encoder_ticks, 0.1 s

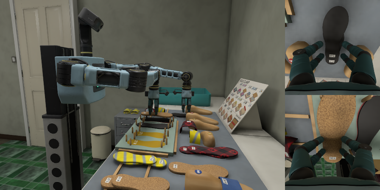R joints 83 -3 -87 80 -98 92 -3, 411 107 85, 0 0 -100, -8 -100 0, 41, tips 18 -28 130, 19 29 131, -19 26 130, -19 -27 130. L joints 89 25 -99 46 -84 83 106, 625 253 65, 0 0 -100, 7 100 0, 45, tips 18 30 131, 19 -30 131, -19 -31 131, -19 30 131. Torso joints 643. Base. Camera 439 -933 366, -9 98 -17, 100 9 0
2994,2011,1056,2954,938,3092,2016,41,18,-28,130,19,29,131,-19,26,130,-19,-27,130,3065,2338,917,2571,1094,2988,3257,45,18,30,131,19,-30,131,-19,-31,131,-19,30,131,643,0,0,2048

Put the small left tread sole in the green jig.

2973,2011,1036,2948,921,3068,2012,26,19,-7,124,19,-4,118,-19,-4,118,-19,4,118,3032,2327,913,2554,1088,2956,3253,45,18,31,131,19,-31,131,-19,-31,131,-19,30,131,643,0,0,2048
